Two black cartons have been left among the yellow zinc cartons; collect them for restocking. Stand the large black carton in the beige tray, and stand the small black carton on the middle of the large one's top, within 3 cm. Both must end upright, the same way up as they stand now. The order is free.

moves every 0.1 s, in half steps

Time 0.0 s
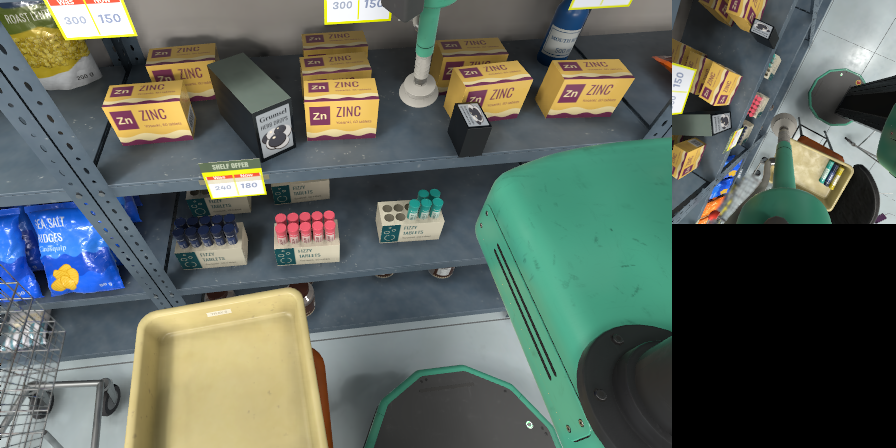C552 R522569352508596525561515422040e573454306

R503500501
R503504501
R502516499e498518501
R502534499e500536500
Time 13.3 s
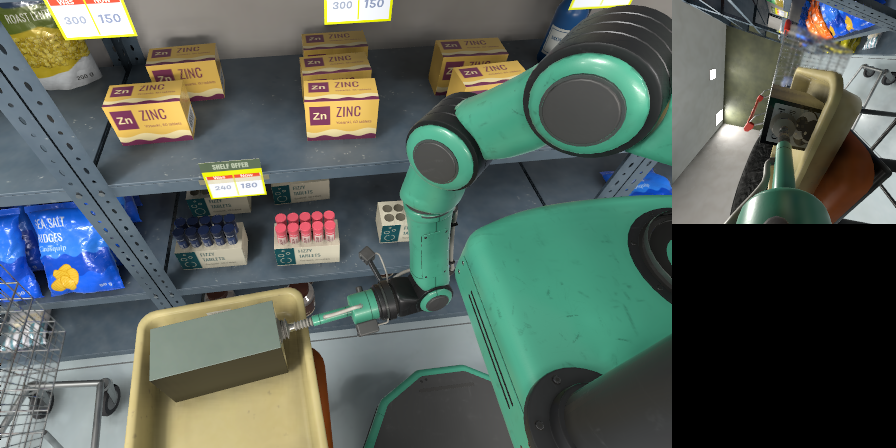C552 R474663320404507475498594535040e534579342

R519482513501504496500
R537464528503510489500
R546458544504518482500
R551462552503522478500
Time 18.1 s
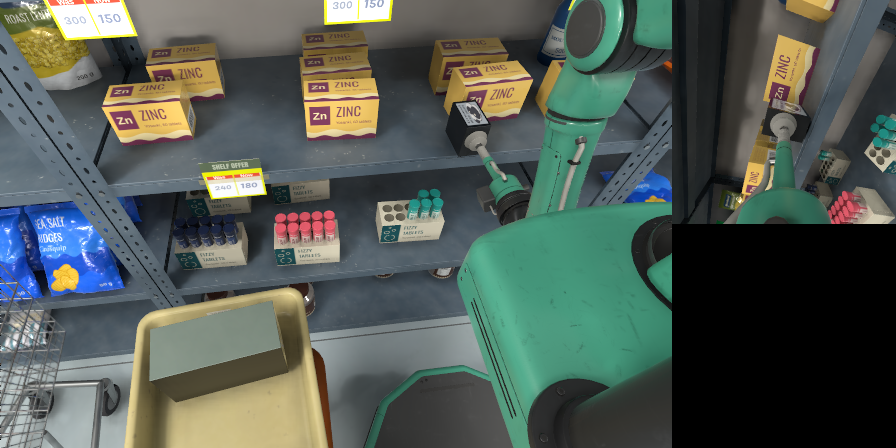C552 R568632406485504599535594502000e576553359

R456482470503472501500
R444492470500468500500e527490466
R431494477500464500500e519488462
R420496480500460500500
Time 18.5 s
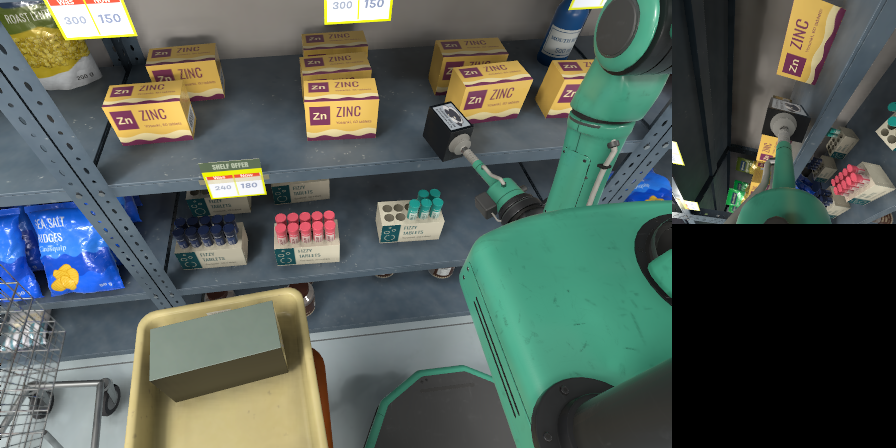C552 R556629400462502592533594511000e581550354

R413498485500460500500
R409498480500462500500
R406500464500462500500
R407502449500462500500
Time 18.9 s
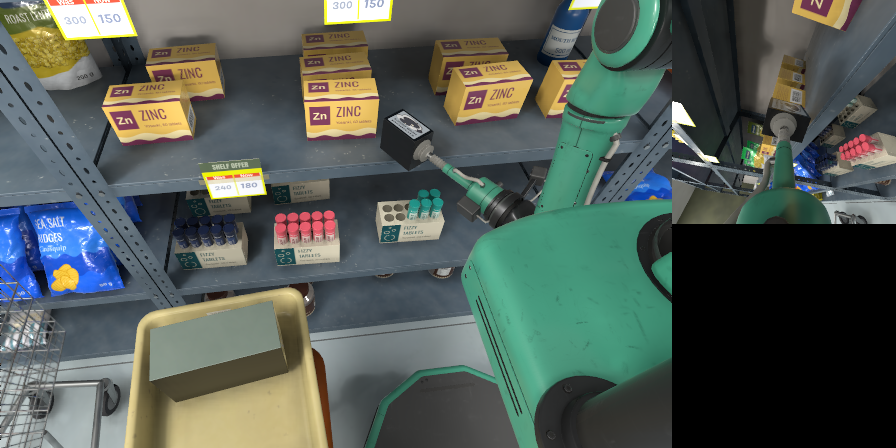C552 R537629394437502577528594520000e578549354

R409504437500464500500
R412506432500464500500
R413506430500464500500
R416506427499466498500
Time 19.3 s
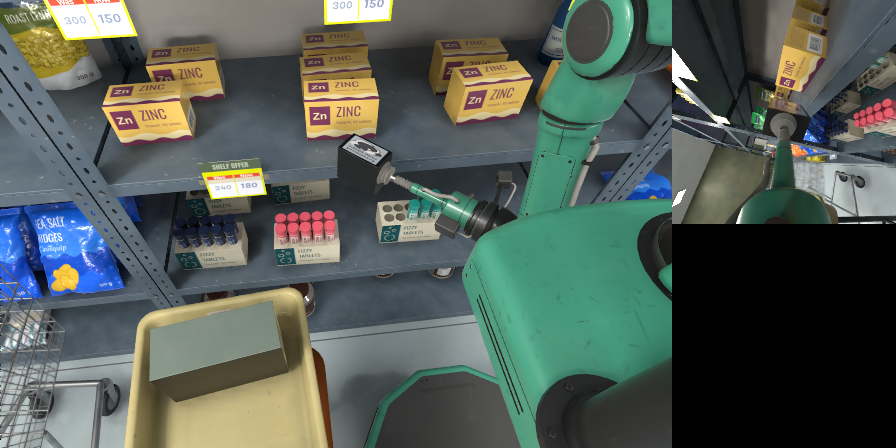C552 R518630379418502558521594527000e569550353

R418506424499468498500
R420506424500466500500
R421508423500466500500
R422508425500468500500
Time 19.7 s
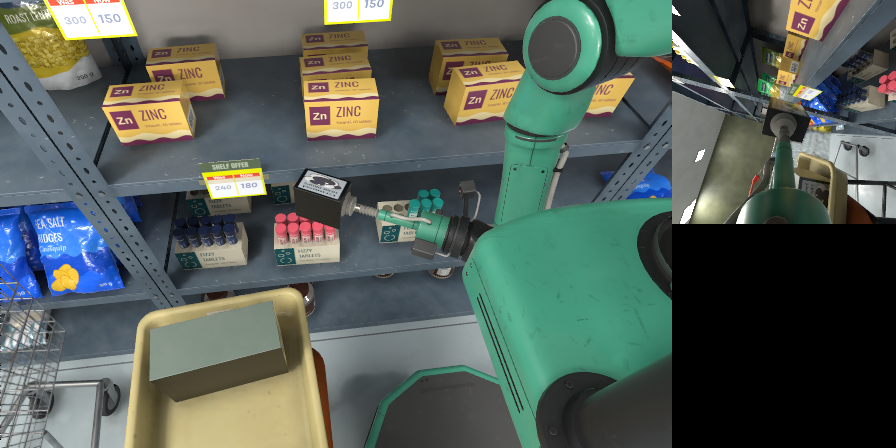C552 R501631361406502535514594532000e558551348

R421506423500468500500
R423508420499466498500
R425508420499466498500
R425508422500468500500
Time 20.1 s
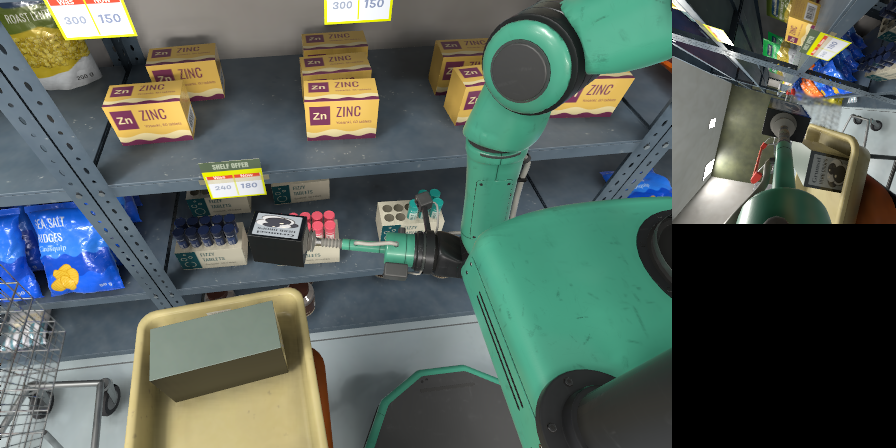C552 R484633343401502511506594534000e546552341

R425510422500468500500
R428514423499468498500
R432514428500470500500
R440518436500474500500
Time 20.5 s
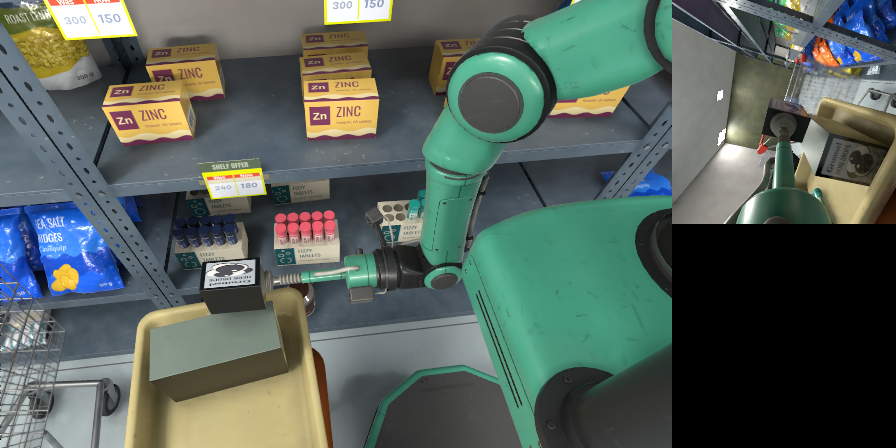C552 R468635326401502487497594535000e537555333

R453524446499478498500
R466526461501484497500
R480528477502492499500
R490522489
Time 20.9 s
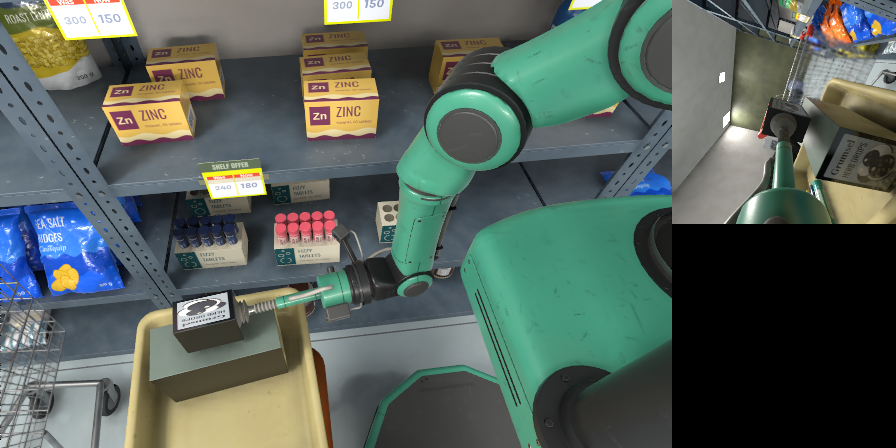C552 R461641317403502475493594534000e533561330

R497510497500500500500
hold
hold
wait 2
R497500497
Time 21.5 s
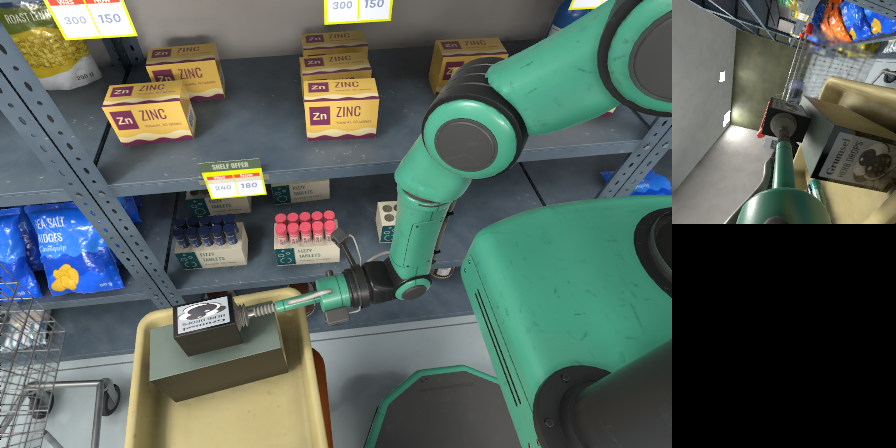C552 R460642317403502475493594534000e533562330

R495502497
R493502498
hold
hold
hold
